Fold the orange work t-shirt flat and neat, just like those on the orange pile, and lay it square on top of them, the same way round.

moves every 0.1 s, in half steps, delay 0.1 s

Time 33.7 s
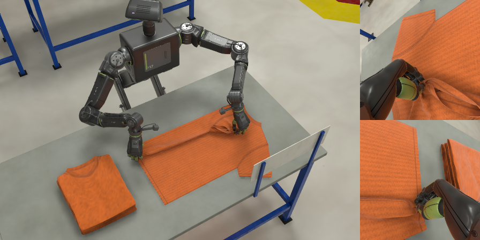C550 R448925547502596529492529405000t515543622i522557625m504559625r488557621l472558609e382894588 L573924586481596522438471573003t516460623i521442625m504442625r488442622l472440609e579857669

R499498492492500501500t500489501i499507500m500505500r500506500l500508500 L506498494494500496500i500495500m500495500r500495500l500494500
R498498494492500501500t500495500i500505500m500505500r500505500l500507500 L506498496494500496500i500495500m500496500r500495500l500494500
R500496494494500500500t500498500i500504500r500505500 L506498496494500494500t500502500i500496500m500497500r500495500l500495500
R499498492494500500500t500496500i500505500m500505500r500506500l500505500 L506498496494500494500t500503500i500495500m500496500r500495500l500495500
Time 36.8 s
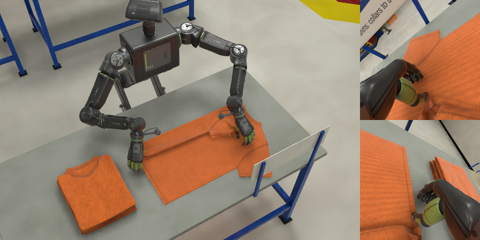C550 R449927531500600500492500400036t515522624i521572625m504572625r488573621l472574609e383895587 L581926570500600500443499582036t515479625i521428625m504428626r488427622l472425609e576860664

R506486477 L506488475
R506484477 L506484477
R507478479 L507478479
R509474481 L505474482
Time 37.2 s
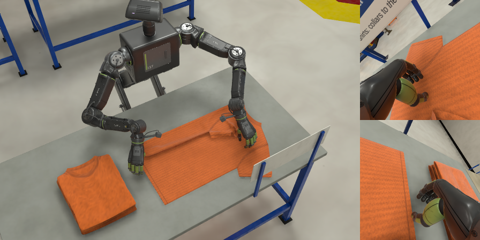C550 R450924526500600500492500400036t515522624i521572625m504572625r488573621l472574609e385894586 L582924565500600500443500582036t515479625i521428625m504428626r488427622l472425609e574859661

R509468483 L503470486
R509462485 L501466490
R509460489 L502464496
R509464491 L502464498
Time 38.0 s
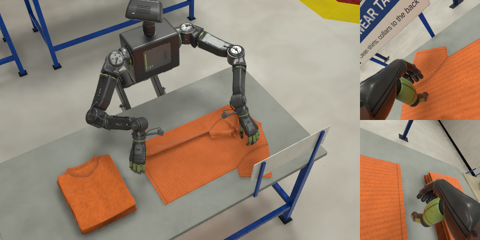C550 R454912520500600500492500400036t515522624i521572625m504572625r488573621l472574609e392890581 L583912561500600500443500582036t515479625i521428625m504428626r488427622l472425609e572855658

hold
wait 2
B503501499
B513503496
B526506493
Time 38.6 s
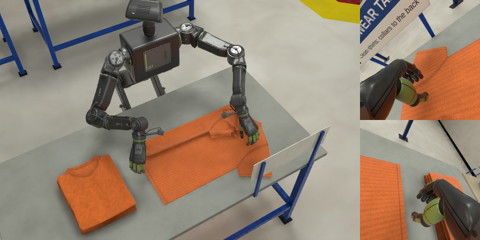C550 R454912520500600500492500400036t515522624i521572625m504572625r488573621l472574609e392890580 L583912561500600500443500582036t515479625i521428625m504428626r488427622l472425609e573855657

B536508490
B543510488
B545510488
L500496502 B541509489
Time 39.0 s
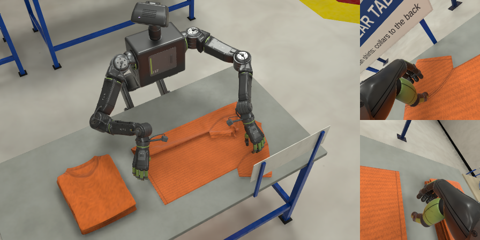C550 R460913507500600500489500401036t515522624i521572625m504572625r488573621l472574609e403890568 L591913543500600500445500584036t515479625i521428625m504428626r488427622l472425609e585855638

B533507491
B521505494
B508502497
hold
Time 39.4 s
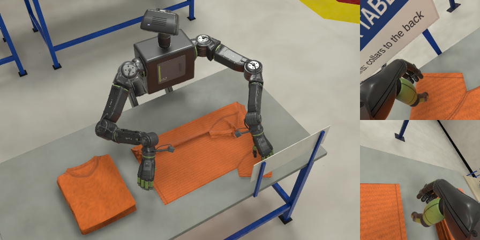C550 R465913497500600500486500401036t515522624i521572625m504572625r488573621l472574609e406890562 L597913530500600501447499585036t515479625i521428625m504428626r488427622l472425609e592854628

hold
hold
hold
hold
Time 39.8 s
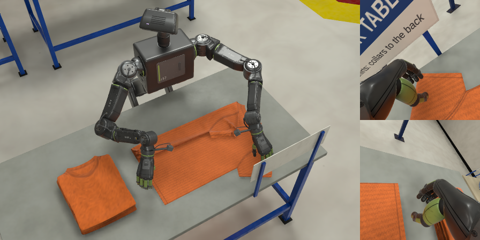C550 R464912498500600500486500401036t515522624i521572625m504572625r488573621l472574609e407890562 L596912531500600500448500585036t515479625i521428625m504428626r488427622l472425609e591854628

hold
hold
hold
hold
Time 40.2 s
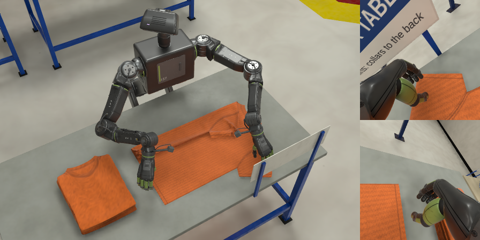C550 R464912498500600500486500401036t515522624i521572625m504572625r488573621l472574609e407890562 L596912531500600500448500585036t515479625i521428625m504428626r488427622l472425609e591854628

R506500498 L502502500
R514502495 L504506498500498500500
R521504490500502500500 L510512497500496500500
R529506484500504500500 L514518495498496500500
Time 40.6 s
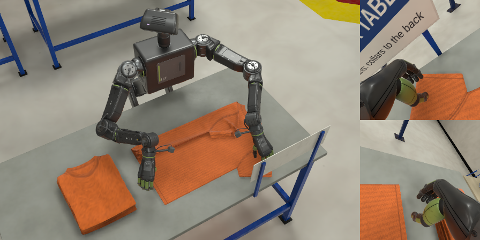C550 R466913497500600500486500401036t515522624i521572625m504572625r488573621l472574609e410890561 L597913530500600500447500585036t515479625i521428625m504428626r488427622l472425609e590855627

R539512479500504500500 L519522491498494498500
R542514477498506500500 L523522486498492498500
R541516479498506500500 L523522484498490498500
R535518481500506500500 L521518484498490498500
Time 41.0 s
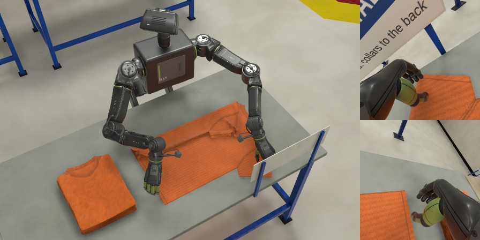C550 R474916492500600500483500402036t515522624i521572625m504572625r488573621l472574609e418891559 L601918528501600499443501582036t515479625i521428625m504428626r488427622l472425609e588858625

R527520486500506500500 L517516487498492498500
R521520488 L515514489498492500500
R517522491498504500500 L513514489498492500500
R514524493498506498500 L511514491498492498500
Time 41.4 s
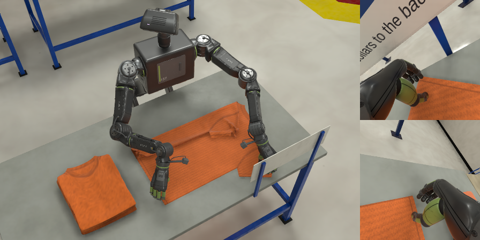C550 R480921488500600501479500402036t515522624i521572625m504572625r488573621l472574609e426891558 L605922524501600498438502578036t515479625i521428625m504428626r488427622l472425609e584861620

R508524497500506500500 L508514497498492498500
R504518500500504500500 L504510500498494498500
R502510502 L500506502500496498500
R500506502 L498504502
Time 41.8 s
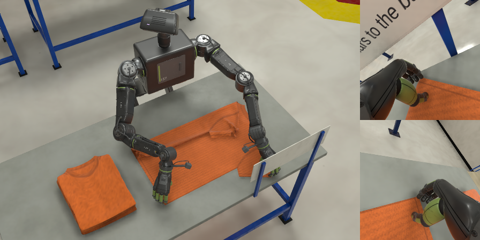C550 R482926487500600500475500403036t515522624i521572625m504572625r488573621l472574609e429892558 L607926522502600497433503575036t515479625i521428625m504428626r488427622l472425609e580863618

hold
hold
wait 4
L498496506
hold
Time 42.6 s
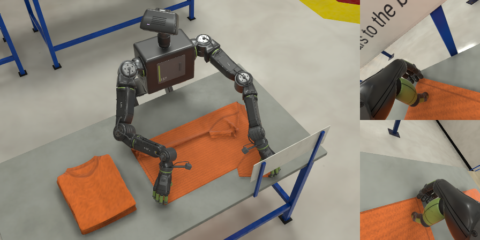C550 R482927487500600500475500403036t515522624i521572625m504572625r488573621l472574609e429893559 L607927522503600498433503574036t515479625i521428625m504428626r488427622l472425609e580864617

R500498502
hold
hold
R500500502 L498500502
R500502502 L500504502
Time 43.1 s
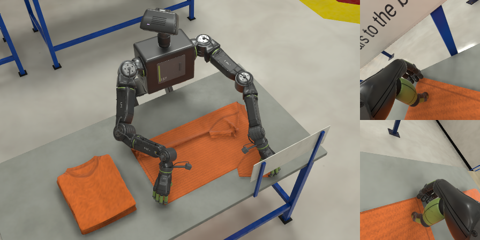C550 R482927487500600500475500403036t515522624i521572625m504572625r488573621l472574609e429893559 L607926523503600498433503574036t515479625i521428625m504428626r488427622l472425609e580864617

L500502504
hold
hold
hold
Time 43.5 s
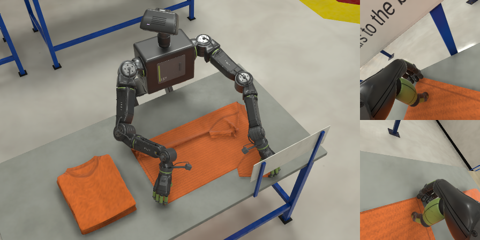C550 R483928487500600500475500403036t515522624i521572625m504572625r488573621l472574609e429893559 L607927523503600498433503574036t515479625i521428625m504428626r488427622l472425609e580864617

R498502502 L498502502t501500499
R498504502 L498504502
hold
hold
hold
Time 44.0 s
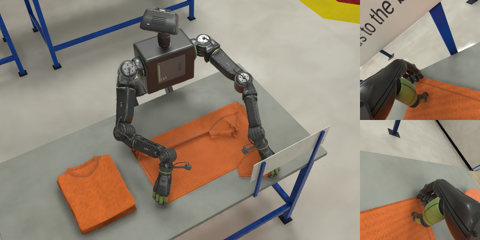C550 R482928487500600500475500403036t515521624i521572625m504572625r488573621l472574609e429893559 L607928523503600498433503574036t515479624i521428625m504428626r488427622l472425609e579864617

R500502504t500504500i500499500r500494500l500495500 L498502504t501499500i500501500m500501499r500506500l501506500
R500502506t500510499i500496500m500498500 L496502506t501493499i500504499m500503499
R500502506t501515497i500494499m500496499 Lt501488498i500507499m500504499
R500502506t501514496i500493498m500495499r500498500l501497500 L496502504t501488498i500507499m500504499l500502500
Rt501510497i500494499m500496499r500498500l500497500 L496500504t501490498i500505499m500503499r500502500l500502500
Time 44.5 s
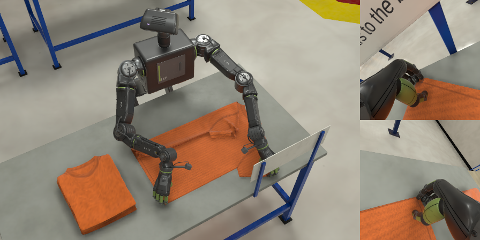C550 R483928487500600500475500403025t516529624i521568625m504570625r488567621l472570609e429894559 L607928523503600498433503574027t515473623i521432625m504430625r488433622l473431609e580864617

R500500506m500497500r500498500 L496500506t501494499i500504499m500504500r500503500l500503500
R501498508r500498500l500498500 Lt500496499i500504499r500503500l500503500
R501498508t500502500i500498500m500498501r500497500l500498500 L498498506t500497500i500503500m500503500r500503500l500503500
Rt500502500i500498500m500498500l500498500 L496498506t500496500i500503500m500503500r500503500l500503500
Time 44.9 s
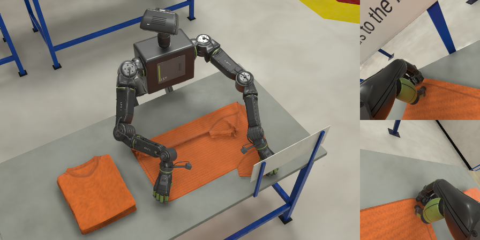C550 R483929488500600500475500403010t517539621i521563624m504566624r488565621l472567609e429894559 L606928523503600498433504574013t516464621i521437623m504435624r488436622l473434609e581864618

R500500504t500503500i500497500m500497500r500498500l500498500 L496498506i500503500m500503500r500503500l500503500
R500500506m500497500r500498500l500498500 L496498506t500496499i500503500m500503500r500503500l500503500
R503498508t499502500i500498499r500498500l500498500 L498498506t500496499i500503500m500503500r500503500l500503500
Rt499503499i500497499m500498500r500497500l500497500 L496498506i500503500m500503500r500503500
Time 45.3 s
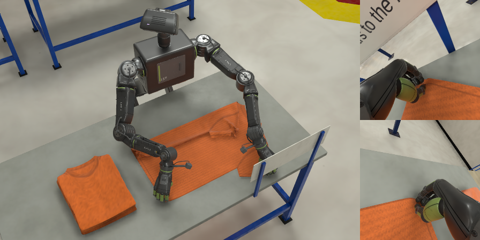C550 R483929489500600500475500403004t517542621i521560624m504563624r488562621l472564609e429894560 L605928524503600498433504574005t516460621i521441624m504439624r488440622l472438609e582864619

R500500506m500498500 Lt500497500i500503500l500502500
R500498506t500502500 L496498506t500497500i500503500m500502500r500502500l500502500
R500498506r500499500 Li500503499m500502499r500502500l500503500
Ri500499500m500499500l501499500 L496498506t500496499i500504499m500503500r500503500l500503500
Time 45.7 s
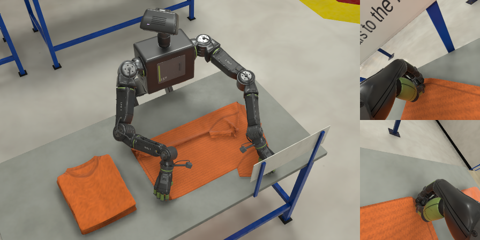C550 R483929490500600500475500403000t516544620i521557623m504561624r488559621l472561609e428895560 L605928525503600498433504574000t516457621i521443624m504442624r488443622l472441609e583863620

R500498504t500502500i500498500m500498500r500498500l501498500 Lm500503500
R500498504 Li500504499
Rm500498500 Lt500496499i499505499m500502500r500502500l500502500
Rt500503499i500497499m500498500r500498500l500498500
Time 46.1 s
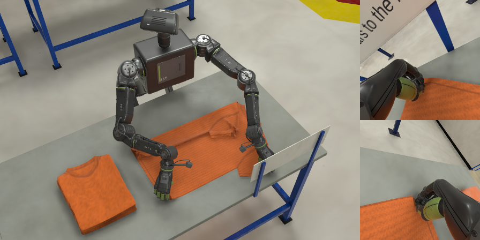C550 R483929490500600500475500403000t516545621i521557624m504559624r488557621l473559609e428895560 L605928525503600498433504574000t516457621i521444624m504445624r488446622l472444609e583863620

Lt500495498i500506498m500502499r500502500
Lt501494498i500506498l500502500
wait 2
R500496502 L498496504r500501500
R500494502500498500500 L498492504
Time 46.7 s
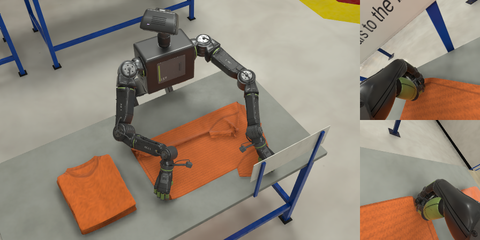C550 R483929490500600500475500403000t516546621i521556623m504557623r488555621l473557609e428895560 L605928526503600498433503574000t516457622i521444625m504446624r488448622l472447609e583863620

R498488504500496500500m500499500 L498486506m500501500
R498482504500496500500 L496480506498502500500
R498480506500494500500 L495476510500504500500
R496480506500494500500t501503499i500497499 L495476512
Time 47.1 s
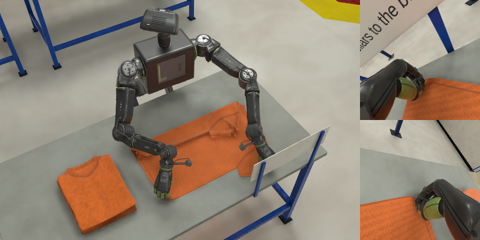C550 R483926491500600500478500403000t516546621i521556623m504556623r488555621l473557609e428894560 L604925526503600497434504575000t516457622i521444625m504446624r488448622l472447609e585862621

R496480506500494500500 L493476513500502500500
R496480506500494500500t499494504i500501502m500499502r500496500l500495500 L493476515
R498486506500494500500t499494504 L495482512500502500500
R498490504t499497502i500499501m500497501r500495500l500495500 L495490508
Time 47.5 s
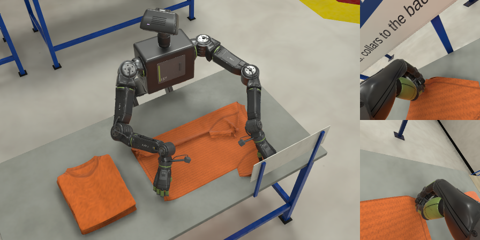C550 R483923492500600500482500402000t515543623i521557625m504556625r488553622l472555609e426893559 L603920529503600497435504576000t516457622i521444625m504446624r488448622l472447609e588859624

Rt500502500i500496500m500495500r500498500 L498494504
Ri500495500l500501500
Rt500502500i500495500m500497500l500501500
Rt500503499i500498499
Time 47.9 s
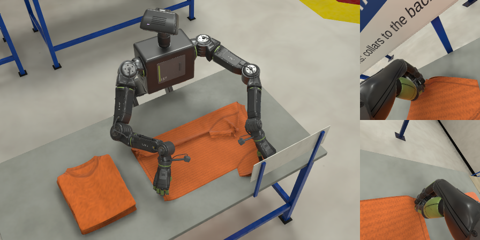C550 R482922492500600501483500401000t515542624i521554626m504551625r488550621l472552609e425893559 L603920529503600498435503576000t516457622i521444625m504446624r488448622l472447609e589858625

Rt501509497i499496498m500497499
Rt501505499i500498499m500498499
Rm500499499
Ri500498499
R500498502500502500500t500501499i499499499m500501499r500503500l500502500
R500498502500504500500t500495500i500503500m500505500r500507500l500506500
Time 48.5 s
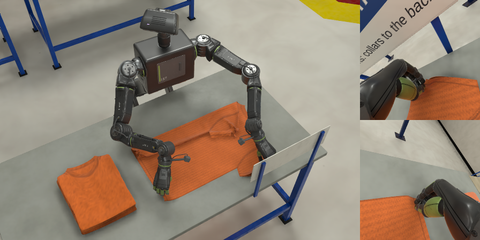C550 R483922492500600501482501402000t515543624i521554625m504551625r488551621l472553609e425893559 L602920529503600498435503576000t516457622i521444625m504446624r488448622l472447609e588858625

R500498500500506500500t500490500i500507500m500510500r500509500l500508500 L500498504
R498498498500508500500i500505500m500507500r500507500l500507500
R498498498500512500500t500490500i500507500m500508500r500508500l500508500
R500500498500514500500i500506500m500506500r500506500l500507500
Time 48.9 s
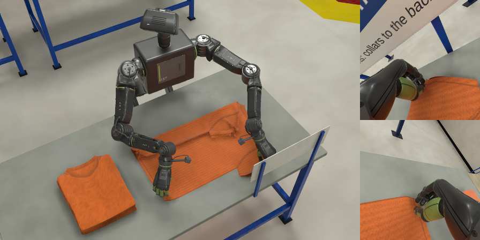C550 R482922491500600501476501403013t515533624i521561625m504561625r488561621l472563609e427893559 L603920529503600498435503576000t516457622i521444625m504446624r488448622l472447609e589858625

R502500500498514500500t500493500i500507500m500507500r500507500l500508500
R500500500498514500500t500494500i500506500m500506500r500506500l500506500
R498500500500514500500t500494500i500506500m500506500r500506500l500506500
R498500500500514500500t500494500i500506500m500506500r500506500l500506500
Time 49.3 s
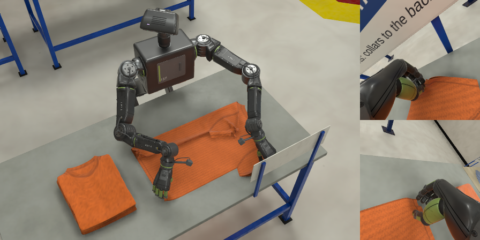C550 R482923491500600500467500406027t515526624i521568625m504568625r488569621l472571609e430893559 L603920529502600498435503576000t516457622i521444625m504446624r488448622l472447609e589858625

R500502502500512500500t500494500i500505500m500505500r500505500l500505500
R500500502500510500500
R500498502500506500500
R500500502500504500500
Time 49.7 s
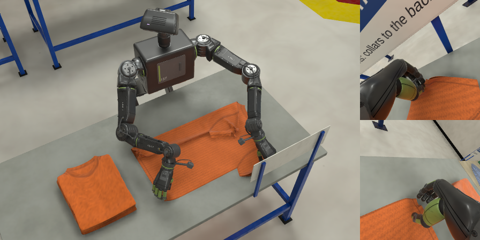C550 R483923491500600500459500409039t515520624i521574625m504574625r488574621l472576609e432893559 L603920529502600498435503576000t516457622i521444625m504446624r488448622l472447609e589858625

R498502502
R498504502
R498510502
R500514502
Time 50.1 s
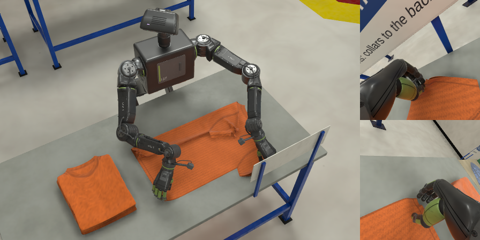C550 R482925491500600500458500409040t514519624i521574625m504574625r488575621l472576609e433893559 L603920529502600498435503576000t516457622i521444625m504446624r488448622l472447609e589858625

R500516502
R500514502
R498510502
R498506502
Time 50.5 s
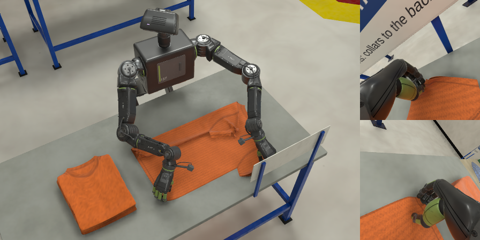C550 R483928491500600500458500409039t514520624i521574625m504574625r488575621l472576609e433895560 L603920529502600498435503576000t516457622i521444625m504446624r488448622l472447609e589858625

hold
Rt501500500
Ri500501500
hold
Rt501501500r500495500l500495500
Rt501510499i500495500m500498500
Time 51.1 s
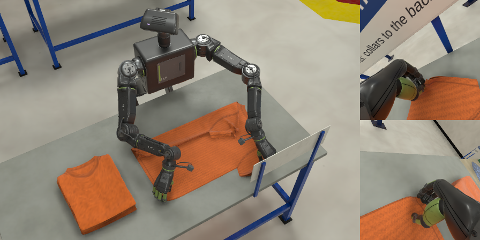C550 R483928491500600500458500409040t515520624i521574625m504574625r488574621l472576609e433895560 L603920529502600498435503576000t516457622i521444625m504446624r488448622l472447609e589858625

R500502504t502520496i499490498m500495499
Rt503528492i499486497m500493498r500498500
R500502504t502523492i500487497m500492498r500497500l500497500
Rt501514495i500491498m500493499r500495500l500495500
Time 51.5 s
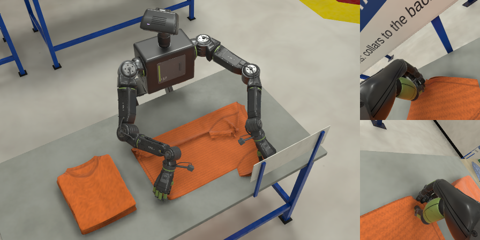C550 R483929491500600500458500409003t517545617i520561623m504567623r488569621l472571609e433895560 L603920529502600498435503576000t516457622i521444625m504446624r488448622l472447609e589858625

R500498506t500505499i500494499m500494500r500494500l500494500
Rt500502500i500495499r500495500l501495500
R500498504t500501501r500496500l501496500
R500498504t500500501i500495499r500497500l500496500
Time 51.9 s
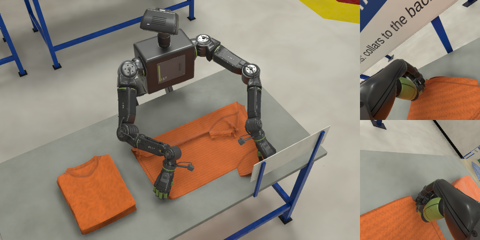C550 R483929491500600500458500409000t517546618i521560623m504561623r488562621l473564609e433895560 L603920529502600498435503576000t516457622i521444625m504446624r488448622l472447609e589858625

R500498506t500502500i500494499m500498500r500497500
Rl500498500
R500500504t500507498i499492498m500497500r500498500l500498500
R500500504t501511496i499490497m501496499r500498500
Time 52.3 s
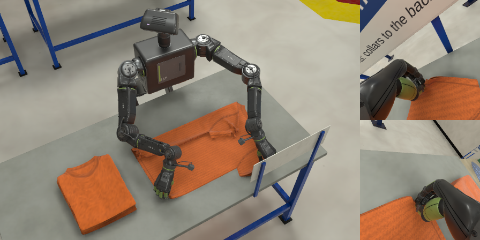C550 R483929492500600500458500409000t517546620i521559624m504559623r488559621l472561609e433896560 L603920529502600498435503576000t516457622i521444625m504446624r488448622l472447609e589858625

R500500506t501512495i499489497m501496499r500498500l500498500
R500500506t502513494i500488496m500496499r500497500l500498500
R500500504i500490496m500496499l500498500
R500500504t502510496i500489496r500498500l500498500
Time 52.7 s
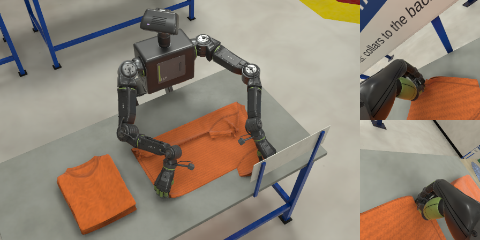C550 R483929493500600500458500409000t516551618i521556624m504556623r488556622l472558609e433896560 L603920529502600498435503576000t516457622i521444625m504446624r488448622l472447609e589858625

R502500504m500497500r500498500l500498500
R502500506i499488495m500497499
Rt502510495i498487495m500497499r500498500l500498500
Rt502511495m500497499r500498500
